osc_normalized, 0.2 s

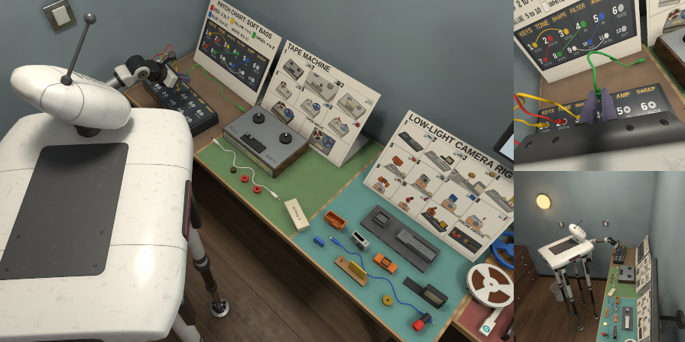R 742 -115 158, 49 -58 -65, -81 -58 -8, 10. Base. Camera -401 -349 1129, 58 -2 -82, -5 -100 -1

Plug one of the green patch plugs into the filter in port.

[-0.009, 0.091, -0.168, -0.117, 0.007, 0.079, 0.99, 0.000, 0.000, 0.000]
